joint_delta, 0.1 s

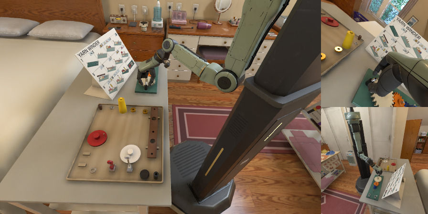R joints -20 -7 108 26 -73 -44, 435 237 72, 1 3 -100, 47 88 3, 15, tips 19 32 148, 20 81 150, 8 52 83, -13 48 78. Torso joints 713. Base. Camera -282 526 630, 62 -35 -70, -45 -89 5

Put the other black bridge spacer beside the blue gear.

R462491538487478535501t500500500i500500500m500500502r500500502 B500500500
